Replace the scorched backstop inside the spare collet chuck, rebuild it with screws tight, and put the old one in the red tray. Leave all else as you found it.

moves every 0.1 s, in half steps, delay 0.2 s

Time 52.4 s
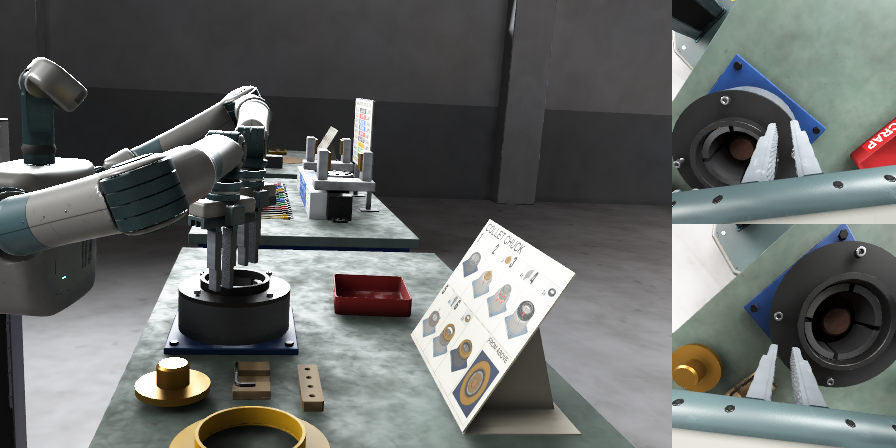C512 R451605567499600500571501570021e436545484 L455605618500600500565500576021e440523700

R561498522499642499500e514482536 L437500479501638501500e526532481
R554498526500640497500e517486539 L443498474500636500500e529532476
R547498530500638497500e515484540 L449500471500636500500e527526470
R538498530500640497500e511474541 L456498470500640500500e525522466
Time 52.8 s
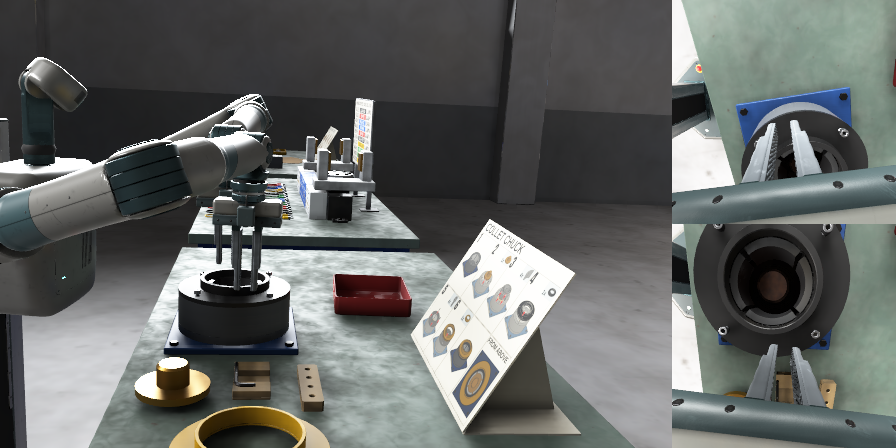C512 R463605569499600500600501492021e437540489 L443605615500600500600500501021e443528699

R531498528500642497500e507468540 L464498470501642501500e527528467
R522498524500644497500e501466534 L473498476501644501500e528538471
R513498518500646500500e496466528 L481500482499644501500e529548479
R508502512500646500500e493466522 L488504490499644501500e529556487
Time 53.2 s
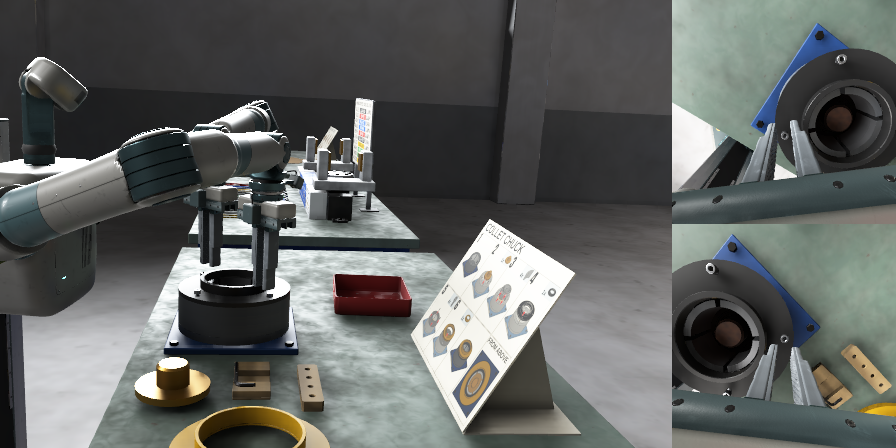C512 R471605574500600500561500421021e439536495 L436605610501600500569500427021e447531693

R503508506500646500500e491466517 L493510495499644501500e527562491
R499516501499646499500 L497518500500644500500e527568491
R497522500499646499500 L499522499500644500500e526570493
R497520500499646499500 L499522499500644500500e523566492
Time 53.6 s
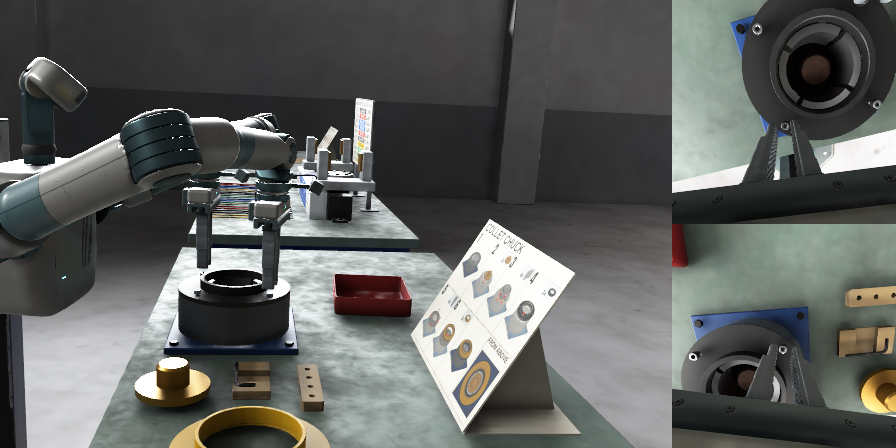C512 R473605576499600500479500402021e438530500 L433605608500600500490500400021e452539690

R499516499501644499500 L497518500500640500500
R497508500501608499500 L497510500500606500500
R497504500500560500479 L497504500500560500479
R499500501
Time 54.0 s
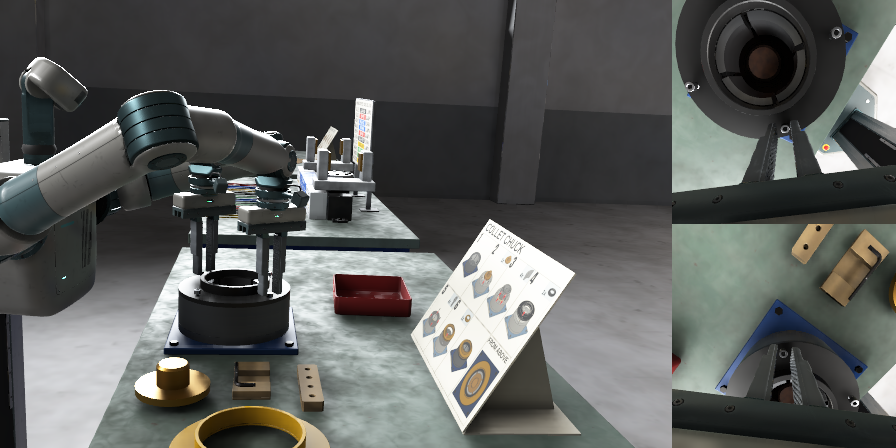C512 R473609576500600500412500452021e435524502 L433609608500600500419500442021e456550689

hold
R497498500
R497498500500496500500 L500498500499496499500
R497498500500460500500 L500498500499458499500
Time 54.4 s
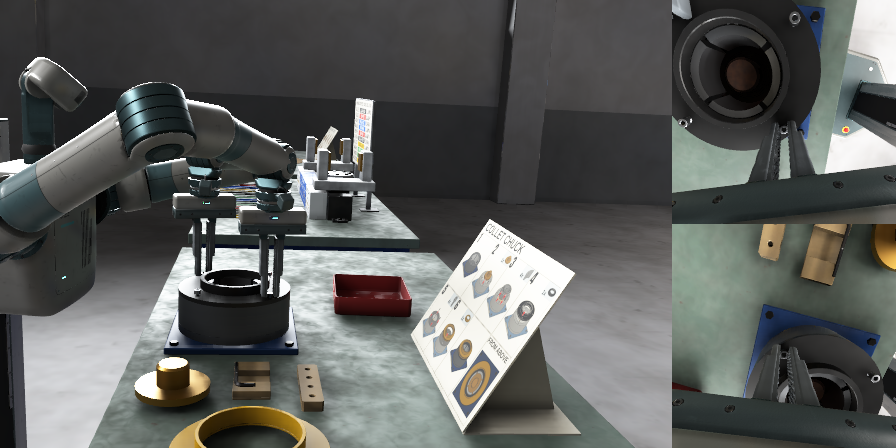C512 R473610576500600500403500477012e435522503 L433610608499600500406499465012e457554688

R497498500500412500500 L500498500501410499500
R497498500500372500500 L501498501501372499500e487458509
R497498500500354500500 L501500501501354499500
R497498500500348500500 L500500503500348497500
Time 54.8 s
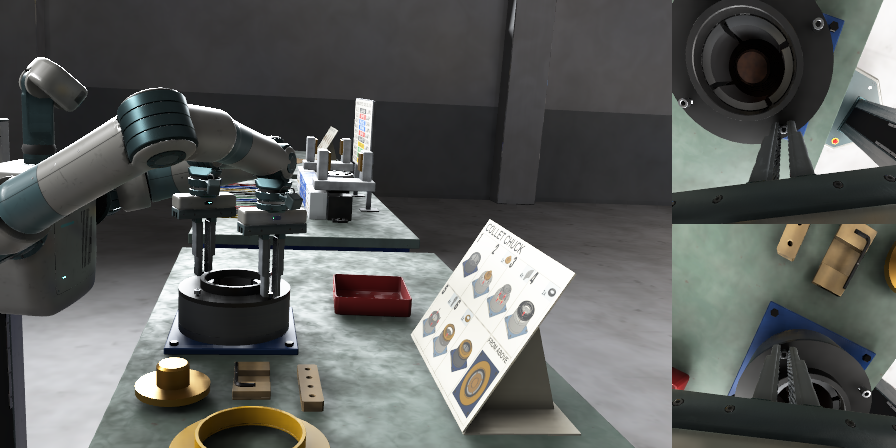C512 R473610576500600500414500449012e436524502 L433610608499600500421499439011e456552689

R497498500500348500500e516546485 L500500503501346499500e480448508
R496498498501350501500 L500500503501348499500
R496498498501352501500 L500500503501350499500
R496498498499354501500e514540492 L501500504501352499500e480450502
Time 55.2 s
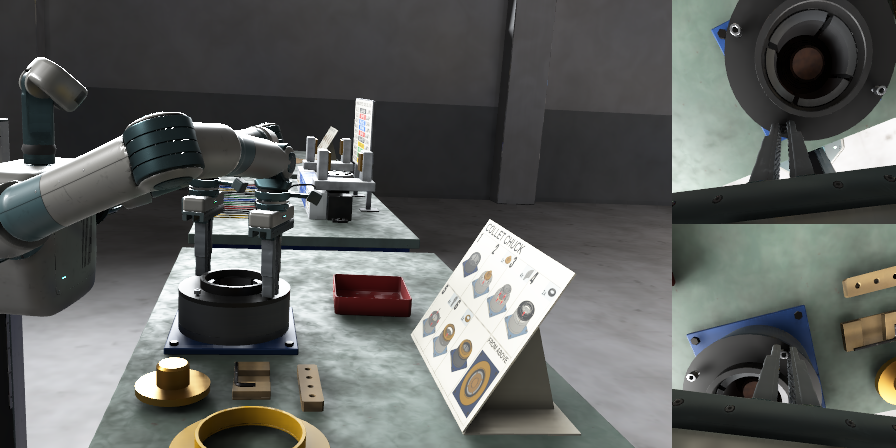C512 R473610576501600500484500401012e439531500 L433610608500600499496499400011e454544690

R496498498499354501500 L501500504501352499500
R496498498499354501500 L501500504503352500500e477446499
R497498497499354501500 L501500504503354500500
R497498497499354501500 L501500504503354500500
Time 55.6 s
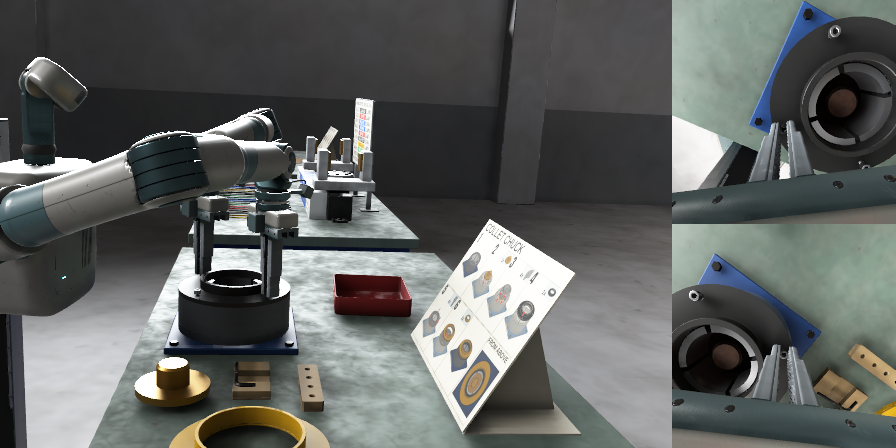C512 R473610577501600500565500424012e441538498 L433610608500600499574499432011e450535690

R497498497500356500500e510534496 L500500506503354500500e472446493
R497498497500356500500 L498500504503354500500
R497498497500356500500 L498500504503352500500
R499498496497354500500 L498500504503352500500e467442487
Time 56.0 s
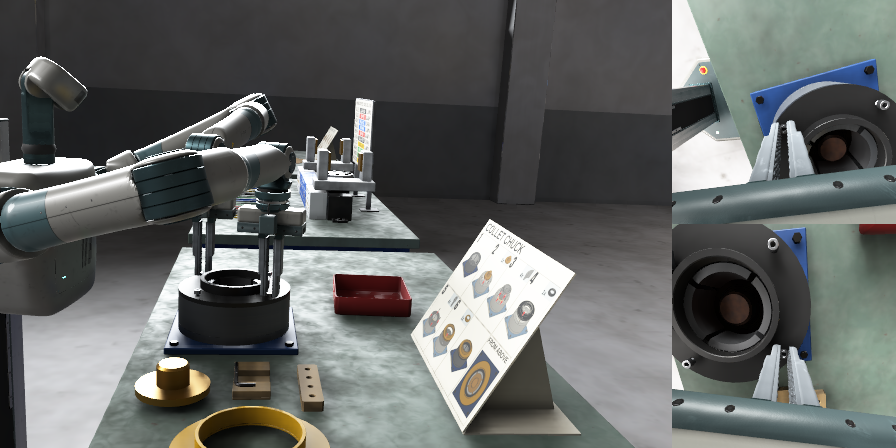C512 R473610577500600501600500499012e443544497 L433610607500600499599501511011e446526690

R499498496497354500500 L498500504503354500500
R499498496499354499500e508526503 L498500504503354500500
R500498497500356500500 L498500504503354500500
R500498497500356500500 L498500504503352500500e457436477
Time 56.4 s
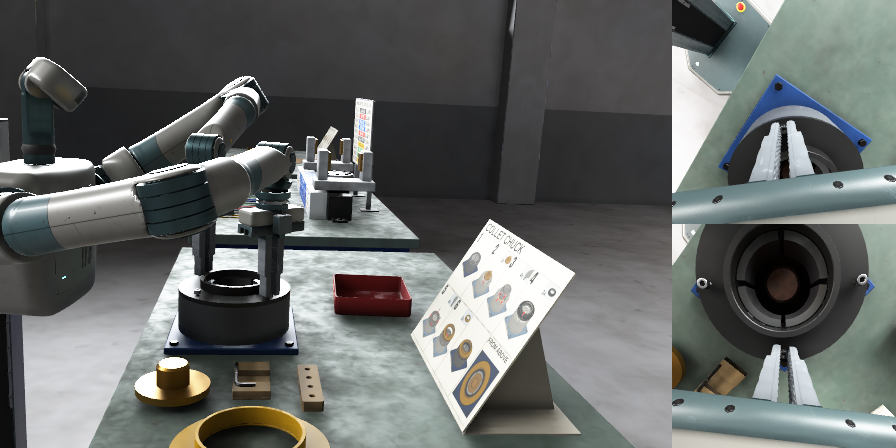C512 R473610577500600500566500575012e444549497 L433610608500600499557501582011e440516688

R500498497499356499500 L498500504501352501500
R500498497499354499500 L497500503500354500500e449434468
R500498497499354499500 L497498503501354499500
R499498499500360500500e506520503 L497498503503358500500
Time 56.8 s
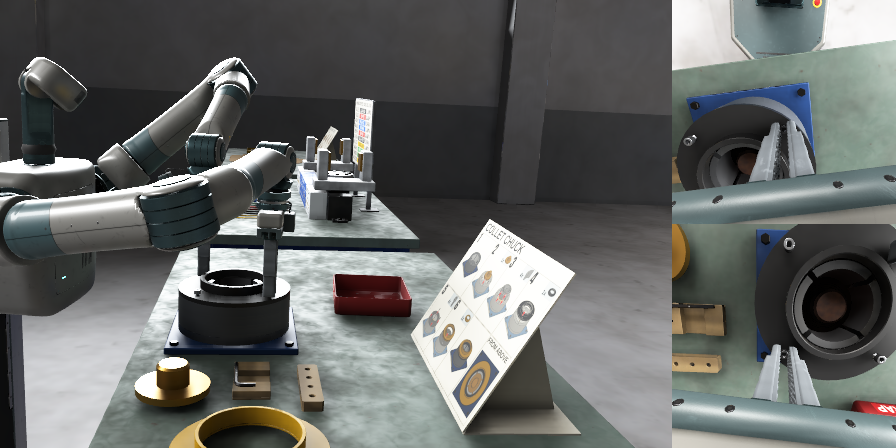C512 R473610576499600500487500599012e446554497 L433610608499600499475500597011e433506685

R500498500500400500500 L499498501503396500500
R500498500500446500500 L499500501500442500500
hold
hold
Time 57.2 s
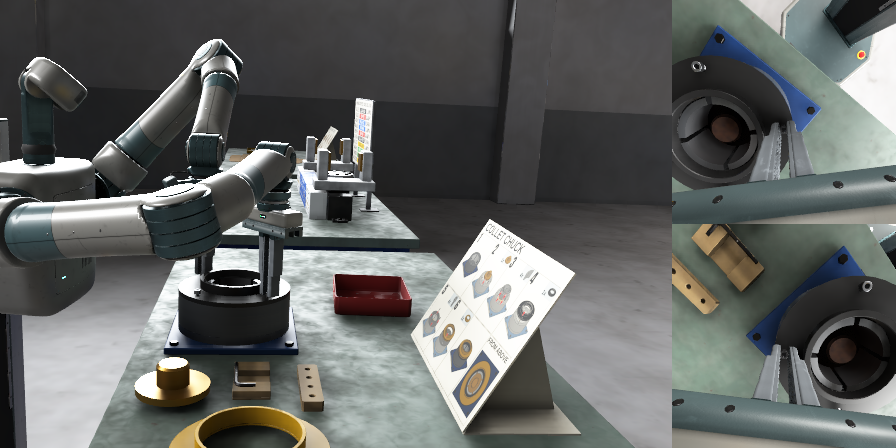C512 R473610576499600500424500565012e447557498 L433610608499600500417500556011e425496679

hold
hold
R500498500499548499510e492464497 L499500501500548500510e521522514
R500498500499596499508 L499500501500596500500
